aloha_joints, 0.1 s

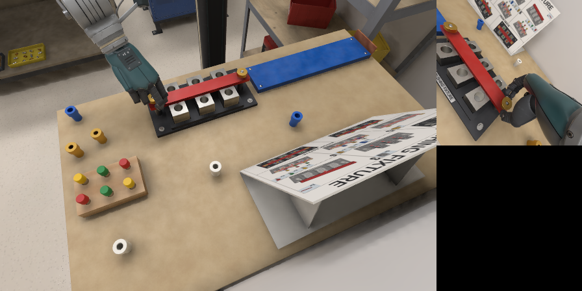R joints 89 84 -100 99 95 -42 -12, 514 -390 932, 0 0 -100, 92 39 0, 37, tips 15 21 124, 23 73 125, 7 73 125, -10 40 66, -21 39 60. Torso joints 699. Base. Camera 920 -376 1386, -43 17 -89, 37 93 0
[1.548, 1.468, -1.751, 1.724, 1.659, -0.737, -0.207, 0.38, 0.015, 0.021, 0.124, 0.023, 0.073, 0.125, 0.007, 0.073, 0.125, -0.010, 0.040, 0.066, -0.021, 0.039, 0.060, 0.699, 0.000, 0.000, 0.000]

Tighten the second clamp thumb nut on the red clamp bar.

[1.537, 1.413, -1.744, 1.575, 1.999, -0.850, -0.766, 0.38, 0.015, 0.021, 0.124, 0.023, 0.073, 0.125, 0.007, 0.073, 0.125, -0.010, 0.040, 0.065, -0.022, 0.040, 0.059, 0.701, 0.000, 0.000, 0.000]
